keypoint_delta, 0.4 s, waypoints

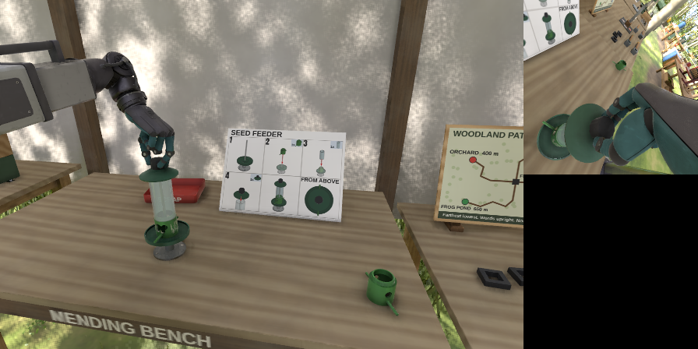R -261 239 702, -13 98 -11, 96 10 -24, 24, tips 20 24 122, 26 65 123, 9 60 122, -8 29 65, -16 31 57. Base. Camera 507, 0 36 93, 100 1 0

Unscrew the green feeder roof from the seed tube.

R494500514530502470502498506t499542480i494478493m495481489r500500498l501500500 B501500500
